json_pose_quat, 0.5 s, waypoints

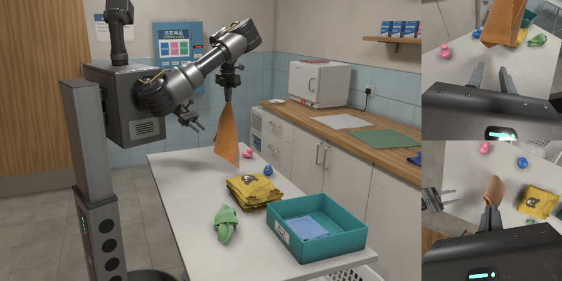R 537 -52 1191, 14 14 -98, 27 -96 -10, 3. L 517 161 995, 19 -86 -47, -98 -21 0, 35. Base. Camera -433 -1229 1533, 56 76 -34, 80 -60 -2
{"right": {"position": [0.537, -0.052, 1.191], "rotation": [0.060, -0.987, -0.130, -0.077], "gripper": 0.003}, "left": {"position": [0.517, 0.161, 0.995], "rotation": [0.321, 0.667, -0.540, 0.401], "gripper": 0.035}, "base": [0.000, 0.000, 0.000]}

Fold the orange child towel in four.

{"right": {"rotation": [0.060, -0.987, -0.131, -0.077], "gripper": 0.000}}
